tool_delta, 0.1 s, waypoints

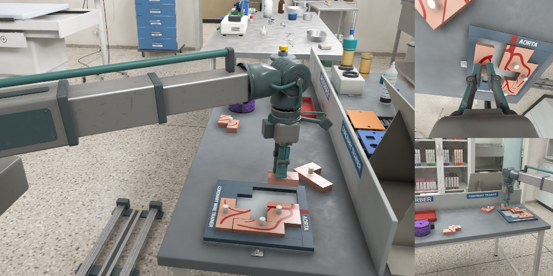R 168 450 742, 0 100 0, 8 0 -100, 12. Base. Camera 537, 0 44 90, 100 1 0

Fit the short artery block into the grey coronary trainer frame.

R500501526500500500488 B500500500
